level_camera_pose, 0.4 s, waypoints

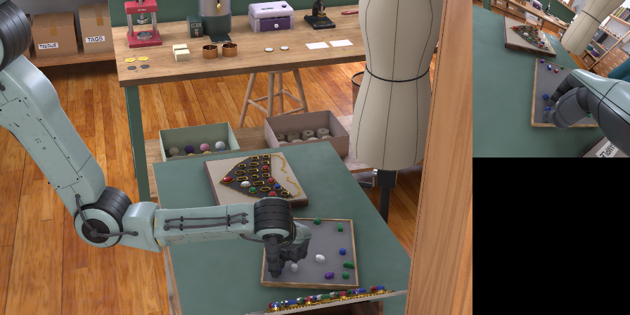R 68 961 1191, -10 99 7, 49 -1 87, 3, tips 19 39 148, 21 71 150, 8 53 85, -13 49 75. Camera 993, -1 49 87, 100 3 0
R517740548490599507549499587003t500500500i500500500m500500500r500500500

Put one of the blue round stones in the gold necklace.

R517739548490599507549499587000t500503499i500498499
